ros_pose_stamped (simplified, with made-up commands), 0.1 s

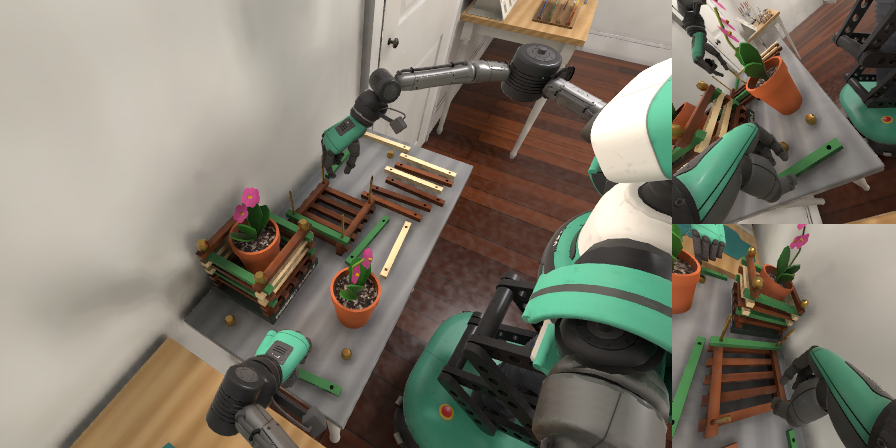R 607 17 928, 1 1 -100, 49 87 1, 10, tips 15 29 124, 15 65 126, 6 43 74, -10 40 66, -22 39 59. L 409 414 841, -1 0 -100, -25 97 1, 11, tips 15 -29 124, 15 -65 125, 6 -43 74, -10 -40 66, -21 -39 60. Base. Camera 242 513 1514, 37 -49 -79, -80 -60 0
right_pose: {position: {x: 0.6071, y: 0.0170, z: 0.9285}, orientation: {x: 0.255, y: 0.967, z: 0.005, w: 0.002}}
right_gripper: {position: 0.0105}
right_thumb: {thumb_x: 0.0151, thumb_y: 0.0288, thumb_z: 0.1239}
right_index: {index_x: 0.0149, index_y: 0.0653, index_z: 0.1256}
right_middle: {middle_x: 0.0065, middle_y: 0.0432, middle_z: 0.0744}
right_ring: {ring_x: -0.0098, ring_y: 0.0400, ring_z: 0.0656}
right_little: {little_x: -0.0216, little_y: 0.0391, little_z: 0.0593}
left_pose: {position: {x: 0.4094, y: 0.4140, z: 0.8413}, orientation: {x: 0.125, y: -0.992, z: -0.002, w: 0.003}}
left_gripper: {position: 0.0106}
left_thumb: {thumb_x: 0.0149, thumb_y: -0.0285, thumb_z: 0.1245}
left_index: {index_x: 0.0152, index_y: -0.0649, index_z: 0.1254}
left_middle: {middle_x: 0.0063, middle_y: -0.0433, middle_z: 0.0744}
left_ring: {ring_x: -0.0098, ring_y: -0.0403, ring_z: 0.0665}
left_little: {little_x: -0.0209, little_y: -0.0394, little_z: 0.0595}
base: {forward: 0.0000, left: 0.0000, turn_left: 0.000}

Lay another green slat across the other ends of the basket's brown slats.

right_pose: {position: {x: 0.6216, y: -0.0159, z: 0.9287}, orientation: {x: 0.335, y: 0.942, z: 0.004, w: 0.001}}
right_gripper: {position: 0.0108}
right_thumb: {thumb_x: 0.0152, thumb_y: 0.0291, thumb_z: 0.1239}
right_index: {index_x: 0.0148, index_y: 0.0642, index_z: 0.1255}
right_middle: {middle_x: 0.0064, middle_y: 0.0435, middle_z: 0.0741}
right_ring: {ring_x: -0.0099, ring_y: 0.0400, ring_z: 0.0657}
right_little: {little_x: -0.0214, little_y: 0.0392, little_z: 0.0593}
left_pose: {position: {x: 0.4095, y: 0.4140, z: 0.8410}, orientation: {x: 0.125, y: -0.992, z: -0.002, w: 0.003}}
left_gripper: {position: 0.0109}
left_thumb: {thumb_x: 0.0149, thumb_y: -0.0284, thumb_z: 0.1245}
left_index: {index_x: 0.0149, index_y: -0.0654, index_z: 0.1254}
left_middle: {middle_x: 0.0062, middle_y: -0.0441, middle_z: 0.0740}
left_ring: {ring_x: -0.0099, ring_y: -0.0404, ring_z: 0.0661}
left_little: {little_x: -0.0211, little_y: -0.0394, little_z: 0.0590}
base: {forward: 0.0000, left: 0.0001, turn_left: 0.000}
